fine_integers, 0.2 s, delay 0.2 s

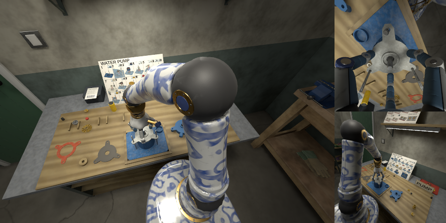R 385 161 121, 1 1 -100, -43 90 0, 76, tips 0 -47 146, 43 24 147, -36 21 147. Base. Camera 15 131 704, 62 -17 -77, -26 -97 0
38547,16063,12141,-6857,30573,87,7613,0,-4670,14617,4318,2450,14669,-3598,2137,14673,0,0,0

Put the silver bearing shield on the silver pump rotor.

38559,16064,11584,-6850,30569,92,6165,0,-4321,14567,3481,1993,14565,-3253,1918,14519,-8,18,1
